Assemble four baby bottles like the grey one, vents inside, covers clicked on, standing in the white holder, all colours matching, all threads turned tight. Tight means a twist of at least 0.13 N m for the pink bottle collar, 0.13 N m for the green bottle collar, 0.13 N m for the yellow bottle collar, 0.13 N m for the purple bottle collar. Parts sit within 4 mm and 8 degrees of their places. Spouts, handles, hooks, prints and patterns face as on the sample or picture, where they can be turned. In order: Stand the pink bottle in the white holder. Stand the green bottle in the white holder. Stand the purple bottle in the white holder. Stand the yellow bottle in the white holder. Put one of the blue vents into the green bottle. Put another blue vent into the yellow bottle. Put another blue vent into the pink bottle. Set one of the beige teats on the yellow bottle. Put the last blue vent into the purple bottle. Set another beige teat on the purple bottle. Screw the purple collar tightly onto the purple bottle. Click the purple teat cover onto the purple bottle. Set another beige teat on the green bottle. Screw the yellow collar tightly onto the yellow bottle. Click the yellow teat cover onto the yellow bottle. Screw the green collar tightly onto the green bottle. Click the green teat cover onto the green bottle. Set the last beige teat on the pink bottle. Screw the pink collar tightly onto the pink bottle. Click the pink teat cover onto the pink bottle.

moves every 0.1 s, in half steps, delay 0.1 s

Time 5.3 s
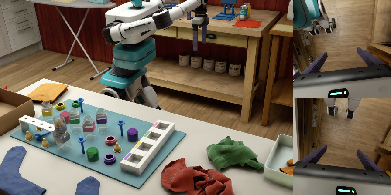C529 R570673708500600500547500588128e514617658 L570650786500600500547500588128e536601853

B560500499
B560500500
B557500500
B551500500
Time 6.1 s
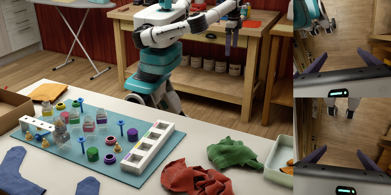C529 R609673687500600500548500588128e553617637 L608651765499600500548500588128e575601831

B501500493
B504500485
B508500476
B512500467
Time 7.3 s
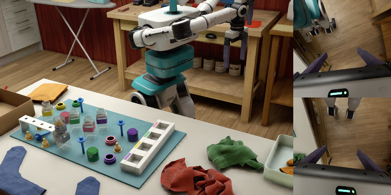C529 R601673641500600500576500565128e534617615 L629650714500600500576500565128e620601791

L500500498 B527498420
B527498419
B527498419
B527498420
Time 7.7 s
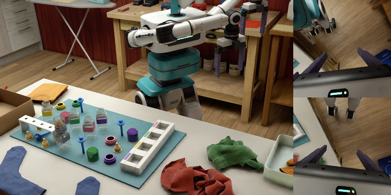C529 R587673614500600500590500544128e516617604 L632650677500600500590500544128e642600754

B527498421
B526498423
B525498426
B524498430
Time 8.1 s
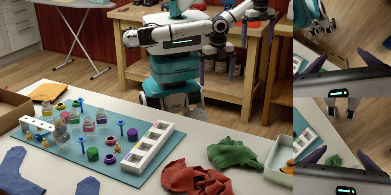C529 R568673590500600500598500522128e496617598 L626650641500600500598500521128e654600713

B522499436
B520499441
B517499447
B515499454
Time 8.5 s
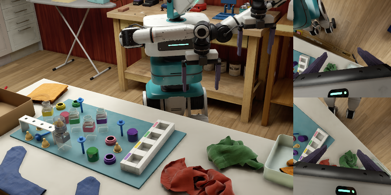C529 R548673576500600500600500502128e478617597 L615650614500600500600500502128e657600678

L500500503 B513500462
B510500470
R503500500 B507500478
L502498501 B505500487
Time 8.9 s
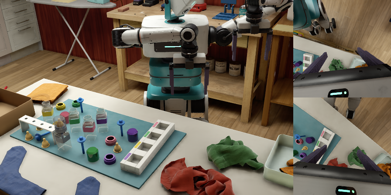C529 R535673569500600500600500491128e467617598 L606651599500600500600500491128e655601654

R502500501 L502498501 B502500495
L502500501
hold
hold
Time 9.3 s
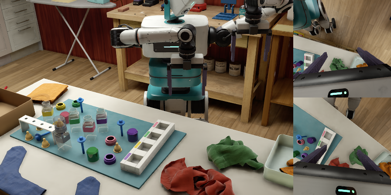C529 R534673568500600500599500490128e466617599 L606650598500600500599500490128e654601653

hold
E498500
E486500
E463500
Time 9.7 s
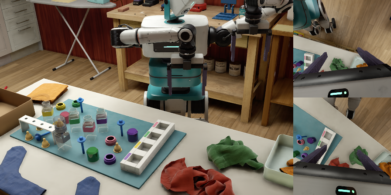C529 R534673568500600500599500490128e466617599 L606650598500600500599500490128e655601653

E433500
E402499
E376499
E356499
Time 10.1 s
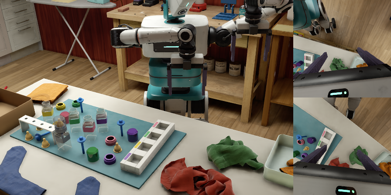C529 R534673568500600500599500490128e466617599 L606650598500600500599500490128e654601653

E345499
E342499
E348499
E363499
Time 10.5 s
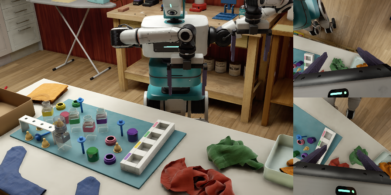C529 R534673568500600500599500490128e466617599 L606650598500600500599500490128e654601653

E385499
E414499
E447500
hold
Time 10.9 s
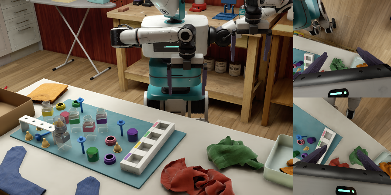C529 R534673568500600500599500490128e466617599 L606650598500600500599500490128e654601653

hold
hold
hold
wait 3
B505500498
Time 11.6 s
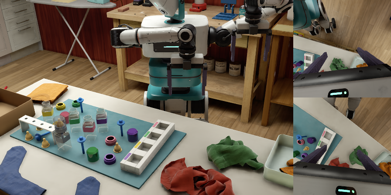C529 R534673568500600500599500490128e466617599 L606650598500600500599500490128e654601653

B514500494
B519500492
B513500494
hold
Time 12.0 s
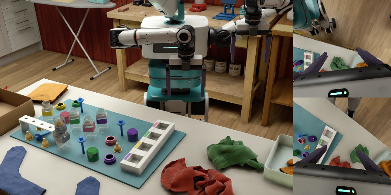C529 R532673563500600500599500488128e465617595 L604650592500600500599500488128e654601646

hold
hold
hold
hold
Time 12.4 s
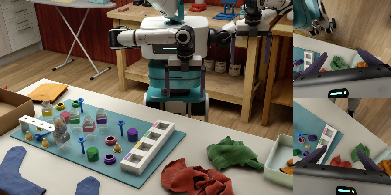C529 R532673563500600500599500488128e464617594 L604650592500600500599500488128e653601645

hold
R473504503500500500460
R445512505500500500460
R418518505500500500460
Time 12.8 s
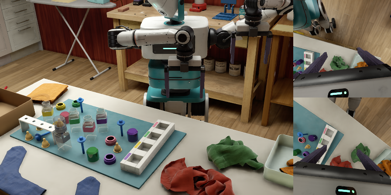C529 R530674563500600500599500488128e462617594 L604650591500600500599500488128e653601645

R401520509500500500460
R393522510502500501460
R390522510502500501467
R391522509
